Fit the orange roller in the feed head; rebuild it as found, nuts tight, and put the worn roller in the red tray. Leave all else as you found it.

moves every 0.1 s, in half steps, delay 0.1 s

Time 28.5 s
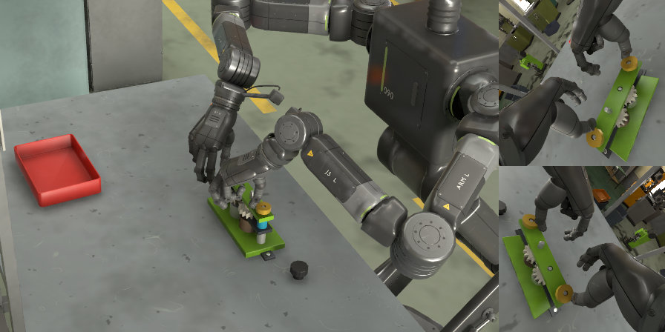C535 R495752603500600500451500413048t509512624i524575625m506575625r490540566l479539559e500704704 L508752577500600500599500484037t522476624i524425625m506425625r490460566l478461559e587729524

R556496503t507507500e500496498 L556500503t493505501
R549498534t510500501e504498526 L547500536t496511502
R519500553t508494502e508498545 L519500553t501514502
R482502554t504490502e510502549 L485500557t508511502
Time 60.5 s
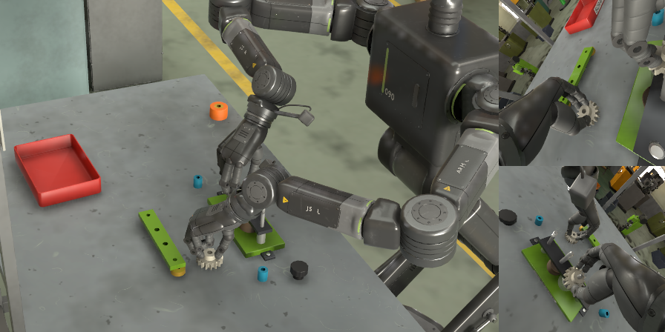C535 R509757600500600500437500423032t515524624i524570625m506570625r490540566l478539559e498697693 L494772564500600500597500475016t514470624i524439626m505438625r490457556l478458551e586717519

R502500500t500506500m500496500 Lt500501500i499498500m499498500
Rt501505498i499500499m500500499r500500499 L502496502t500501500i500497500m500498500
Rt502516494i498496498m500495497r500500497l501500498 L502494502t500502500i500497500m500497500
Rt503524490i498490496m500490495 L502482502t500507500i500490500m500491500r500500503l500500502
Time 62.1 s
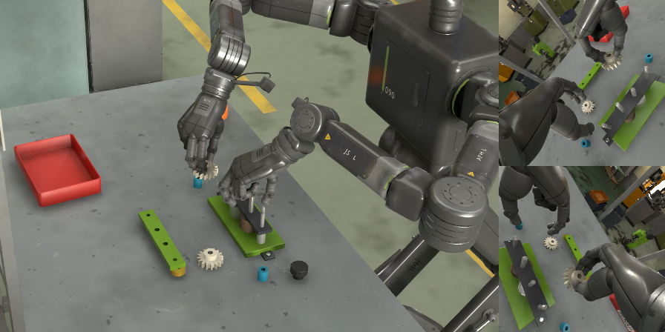C535 R490742600500600500450500413016t515532624i523565625m506562625r490541558l478541552e500691700 L512744573498600505600502502048t515485624i523422626m506422626r490460566l478460559e594703514

R458592502i499487496r500501499 L519588510
R480594500 L504588502e502544502
R494586501e497540492 L502566502e500530502
R502564502e499526494 L502534502
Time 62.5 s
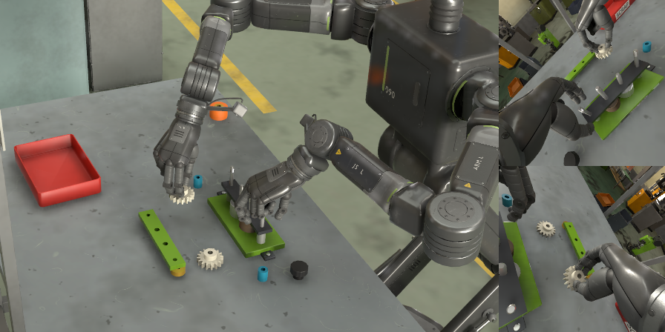C535 R477761600500600500458500409016t515532624i524564625m506562625r490542556l478542551e499702699 L520759577497600507599502514048t515485624i523422626m506422626r490460566l478460559e595712514

R502538502 L502508502
R502520502
hold
hold
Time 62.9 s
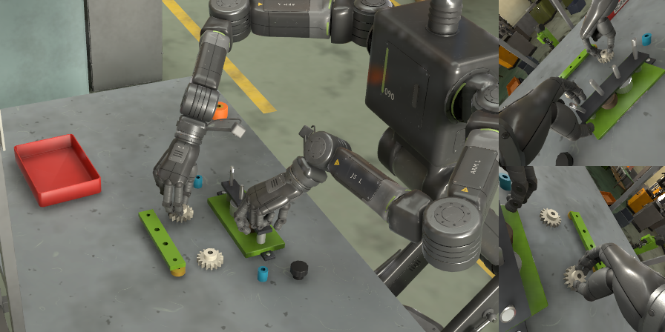C535 R477771600500600500458500409016t515532624i524564625m506562625r490542556l478542551e499706698 L520764577497600507599502514048t515485624i523422626m506422626r490460566l478460559e595714514

hold
hold
L500498502
hold
L500498502
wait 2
Rt502517494i498491497m500492496r500501500
R502498502t501506498i499497499m500497499
Rt500499500i500501500m500501500r500499500
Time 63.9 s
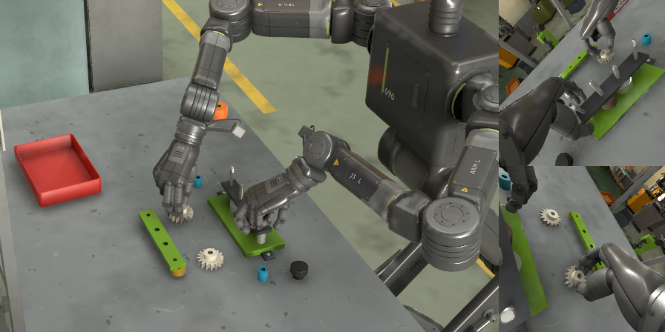C535 R477771600500600500458500409016t515532624i524564625m506562625r490542556l478542551e499706698 L520764577497600507599502514048t515485624i523422626m506422626r490460566l478460559e595714514

Rt500499500m500501500r500499500
Rt500499500i500502500m500502500
R502492500t500498500i500502500m500502500
R502470500t500494500i500506500m500507500r500500501l500499501
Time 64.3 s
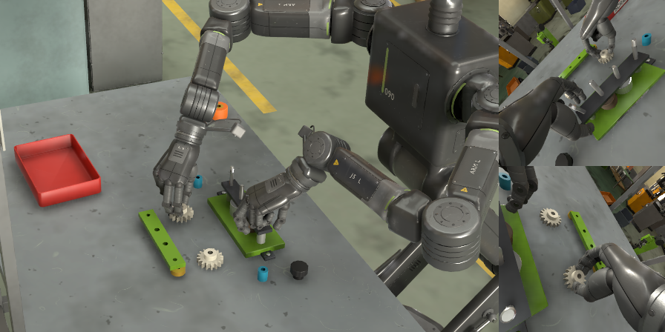C535 R477771600500600500458500409021t515529624i524567625m506565625r490542556l478542551e499706698 L520764577497600507599502514048t515485624i523422626m506422626r490460566l478460559e594714514

R504444500t500488500i500511500m500511500r500498503l501497503
R510420505t500488500i500511500m500511500r500499506l500499504
R521406508i500506500l500499503e502452518
R533410515498506498500r500500503l500500505e504452524
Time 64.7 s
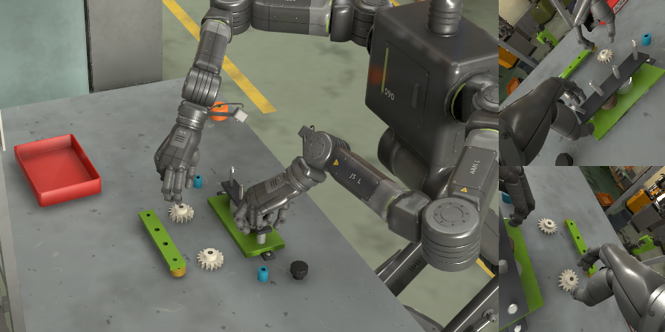C535 R478760601500600500458500409044t515518624i524578625m506576625r490540561l478540554e499702700 L520764577497600507599502514048t515485624i523422626m506422626r490460566l478460559e595714514

R546426522498514498500m500501500r500500502
R554446525498524496500r500500502l501500504
R558462525496532496500r500500502
R565478529496536494500r500500502
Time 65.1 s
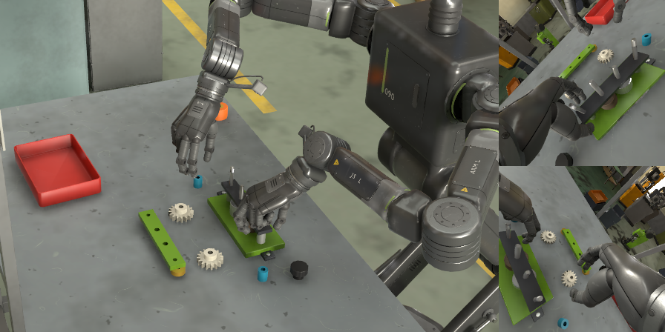C535 R488746605501600498447499415048t515515624i524578625m506578625r490540564l479539559e500694705 L520764577497600507599502514048t515485624i523422626m506422626r490460566l478460559e595714514

R569490532496536494500r500500502
R565512529496530496500
R552536524498524496500e500512498
R531566513500514498500
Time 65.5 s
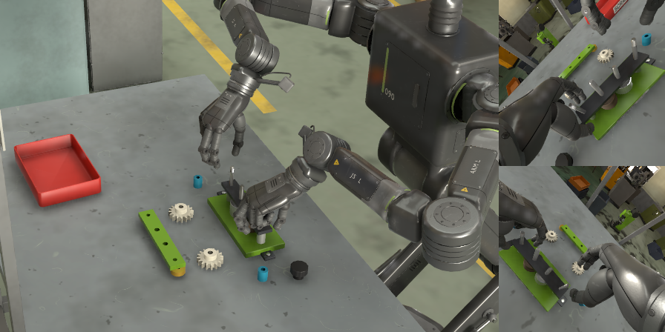C535 R501746610502600494429497429048t515515624i524578625m506578625r490540566l479539560e501693709 L520764577497600507599502514048t515485624i523422626m506422626r490460566l478460559e595714514

R512582505
R504578502
R502556502
R502528502
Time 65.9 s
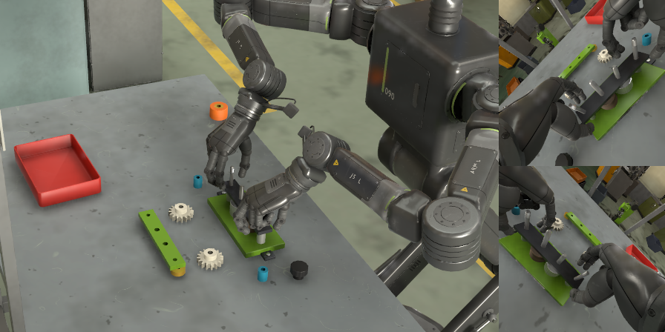C535 R503760611503600494426498433048t515515624i524578625m506578625r490540566l479539560e500701707 L520764577497600507599502514048t515485624i523422626m506422626r490460566l478460559e595714514

R504508500
hold
R502498500
hold
Rt500506500i499495500m500495500 Lt500494500i500506500m500506500
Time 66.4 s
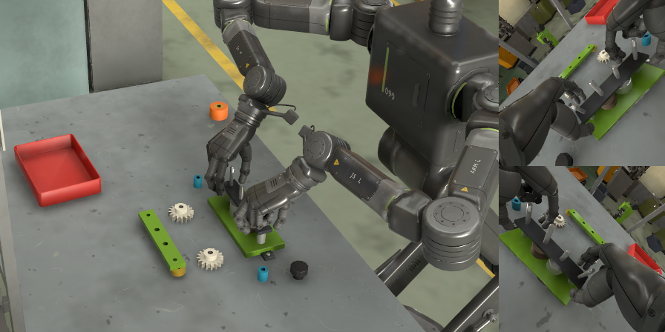C535 R503764611503600494426498432048t515515624i524578625m506578625r490540566l479539560e500703707 L520764577497600507599502514048t515485624i523422626m506422626r490460566l478460559e595714514

Rt500511500i499489500m500489500 Lt500489500i500512500m500512500
Rt500511500i500489500m500489500 Lt500488500i500513500m500513500
Rt500510500i500489500m500489500 Lt500489500
Rt500504499i500498499m500500499 Lt500502500i500501499m500506500
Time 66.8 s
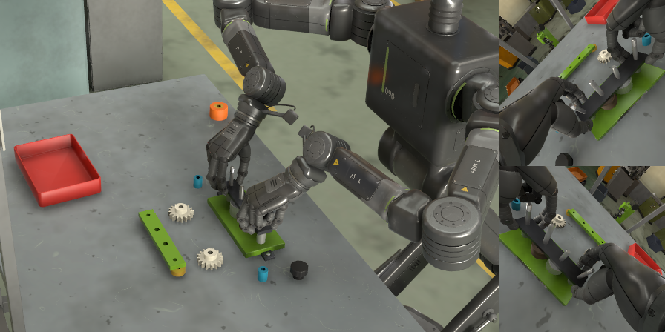C535 R503764611503600494426498432031t515523624i524571626m506567625r490540566l479539560e500703707 L520764577497600507599502514031t515478625i524430627m506434626r490460566l478460559e595714514

Rt501517495i498493497m500496497r500500498l500500498 Lt501488497i499510497m500505497r500500499
Rt503529490i498487496m499491495r500500497 Lt502475492i498516495m500510495r500500497l501500498
R502498500t503530489i498484495m499488495r500500497l501500497 L504498502t503464487i498521494m500514493
R502484500t502530489i498481495m499486495r500500497 L504484502r500500497l501500497
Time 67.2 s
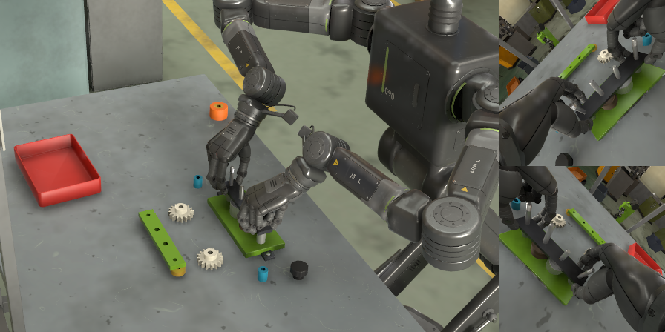C535 R503764611503600494426498433028t516526624i523571625m506566624r490540564l479539558e500703707 L520764577497600507599502515028t516476624i523431626m506436625r490460564l479460558e595714514

R500462500r500500497l501501498e500476500 L502462502i498521493m499515493r500500497
R500438500498500500500r500500497l500500498e500462504 L502438502r500500497l501500498
R502424502t502531488m500488495r500500497l500500498e502456504 L502426502t501467487r500500497l500500498
R496422498 L498422498
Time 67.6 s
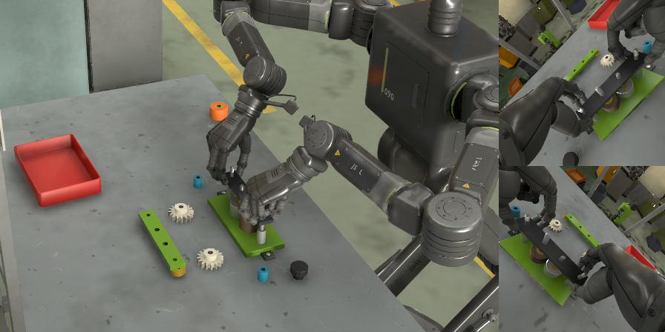C535 R503756611503600494426498433027t516525624i523570625m505565624r490540560l479540555e500699708 L520756577497600507599502515027t517476624i524431626m506436625r490460561l479460555e594711514

R487424493t501531488r500501497l500501498 L488422495m500514494r500499497l500500498
R462440481 L464440483
R433466466 L433468468t500467487r500499498l500499498
R412498457r499501499l500501498e493500466 L414498457e473496514
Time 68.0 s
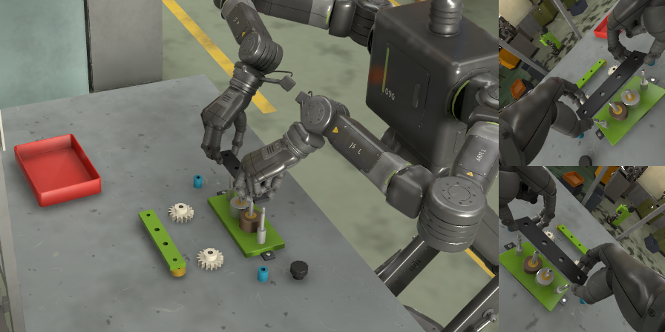C535 R498743609503600493426498433027t516525624i523570625m506565624r490541557l479541553e501692708 L515743575497600506599502515027t517476624i524431626m506437625r490460558l479460553e592704514

R410522454500498500500e493510460 L410522454e469508517
R425548462e493524462 L424548460500500500500i497521494r500499499l500499499e473522516
R445572473t500531488r500501499e493540468 L445574473e479538516
R467584485e496546476 L467586485e487544513
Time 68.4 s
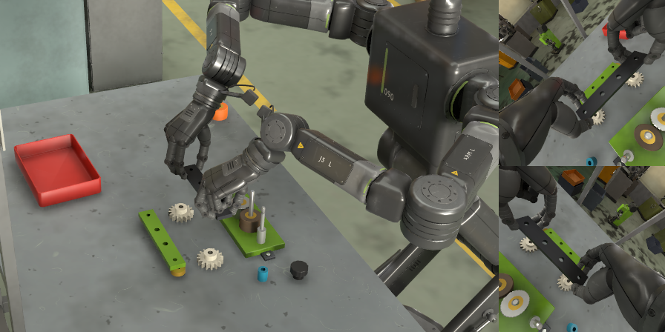C535 R481750600504600494426499432027t516525624i523570625m506565624r490542557l478542551e499694700 L497750566498600507599501515027t517476624i524431626m506436625r490459557l478459552e586705517

R487588493e499548484 L485590493t499466487r499498499e497546508
R498576498e499542490 L498578498e501540506
R502554500 L502556500e502530504
R502530502 L504532502e500518504
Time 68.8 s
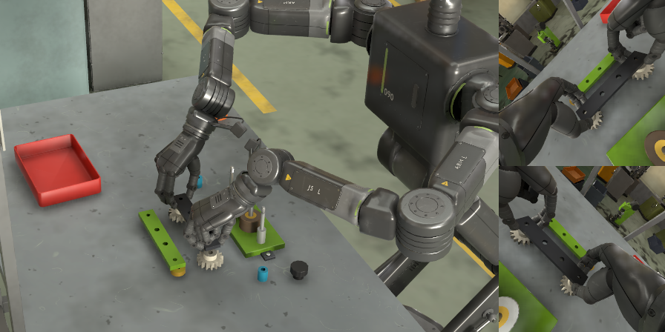C535 R477765599504600494426499432027t516525624i523570625m506565624r490542556l478542551e499703696 L494765564498600507599501515027t517476624i523431626m506436625r490457556l478458551e585714520

R502510502
L502500502
Rt499531489m500488496r500501500 L502498500500502500500
hold
Lt498467487
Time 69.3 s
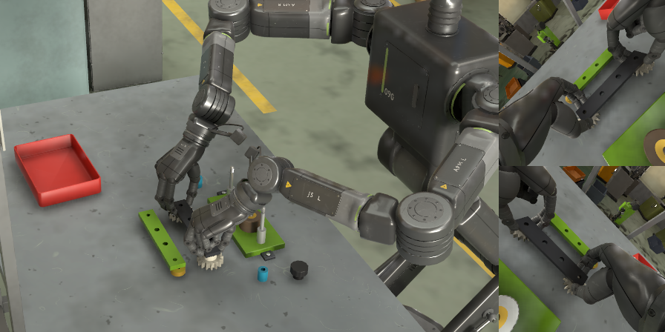C535 R477770599503600494426498432027t516525624i523570625m506565624r490543556l478542551e499705696 L494770564497600507599502515027t517476624i523431626m506436625r490457556l478458551e585716520

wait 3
L504498500
hold
hold
R502498502
Rt498531488i499482495
Rt498524492i500487496m500491496 Lt497474492i499516496m499510496
Rt499508498i500495499m500497499 Lt499491498i500505499m500504499
Rt500499500i499500500m500501500 L502496500t500501500i500499500m500499500
R502496500t500499500i499501500m500501500 Lt500501500i499499500
Rt500499500i499502500m500502500 L502496502500500500500t500501500i499498500m500498500
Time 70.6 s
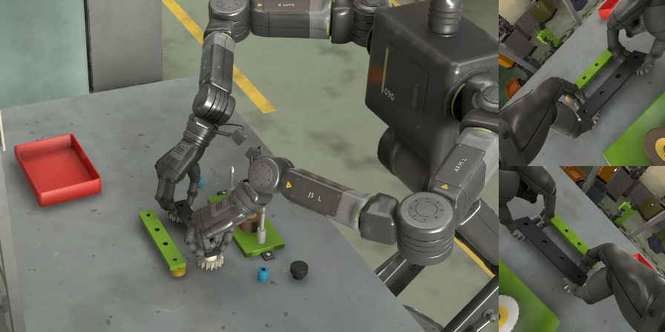C535 R477770599503600494426498432031t516523624i523571625m506567625r490543556l478542551e499705696 L494770564497600507599502515031t518478624i524430626m506435625r490457556l478458551e585716520

Rt500498500i500502500m500502500 Lt499501500i500498500m500498500
R502490502t499494500i500505500m500506500r500499501l500499501 L502492502t499504500i500495500m500493500r500501501l500501501
R502470502t499489500i501510500m500512500r500500503 L502472502t498509500i500492499m500488500r500501502l500500503
R504446500i501510500m500512500r500498506l501498505 L504450498t498513500i500488499m500484500r500502506l500501504
R514420497i501505500r500499503l501499504 L509430485t499515500i500486499m500483500r500501504l501503504
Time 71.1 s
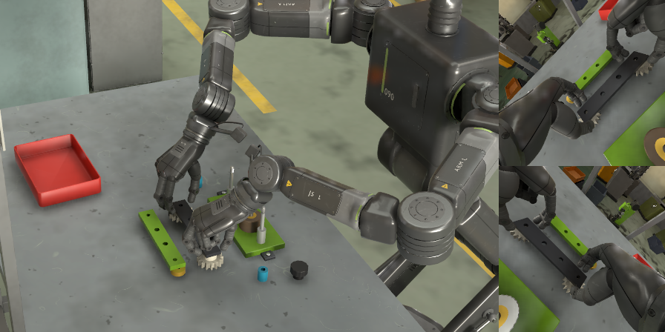C535 R477767599503600494426498432044t515517624i523578625m506574625r490543557l478541552e499704697 L494768564498600507599501515042t517483625i523424626m506427625r490458557l478459552e585715520

R528408494i501500500r500497504 L517422468t499509500r500501507l501502504
R551410488502496500500i500499500r500498504l500500502e501450490 L531436443l501501504e542464472
R573428482504492502500i500499500e500452480 L542462426500498500500m500498500r500501503e559474467
R590450476504490504500l500500502 L545486416r500500502e568488468
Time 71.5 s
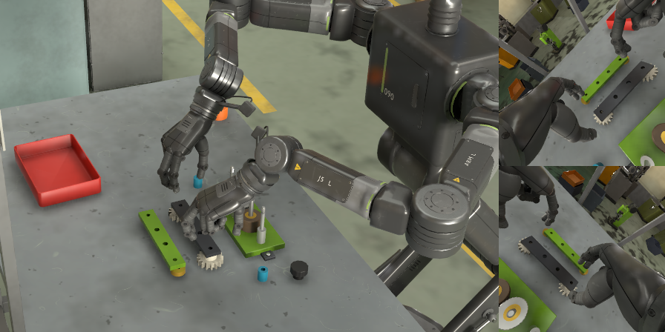C535 R481753598503600493427498432055t515512624i524582625m506582625r490540562l479540556e499696697 L496755560497600507599502515070t515496625i523411625m506411625r490460563l478461557e590708516

R600472473506488503500r500501501l500500502 L542504422500498500500r500500501e562500475
R604486473506488501500r500501501 L527518445
R600500475504488502500l500500502 L514528475
R583528481502492502500 L505520494
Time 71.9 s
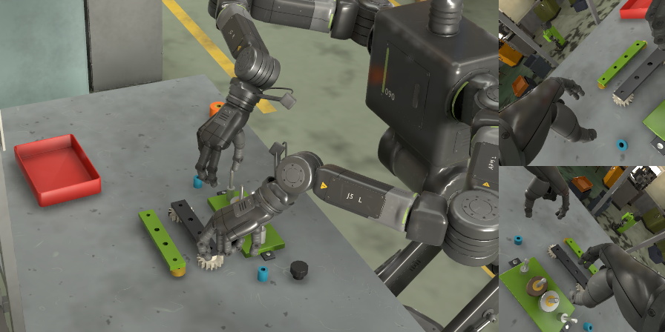C535 R502744592501600498433499426055t515511624i524582625m506582625r490540565l478539558e499690689 L505754543497600507599502517071t515496625i523410625m506410625r490460566l478461559e602707510

R557558489502494502500 L502506502
R530584495e498542476
R512592501
R502578504
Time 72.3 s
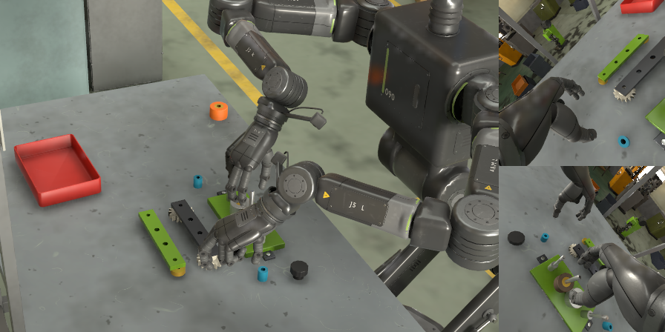C535 R514754589500600500436500423055t515511624i524582625m506582625r490540566l478539560e498695681 L505757541497600507599502517071t515496625i523410625m506410625r490460566l478461559e603709510

R500556502
R500528502
R502508502500500500500
hold
